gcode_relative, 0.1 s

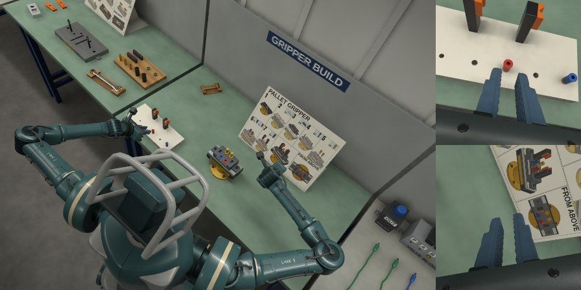R 541 -244 175, 66 -2 -75, 68 -41 61, 14. L 514 352 76, 69 -22 -69, -31 -95 0, 18. Base. Camera -185 -212 1253, 55 17 -82, 44 -89 11

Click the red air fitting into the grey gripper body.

T2 G91 G1 X0.9 Y-0.6 Z-1.1
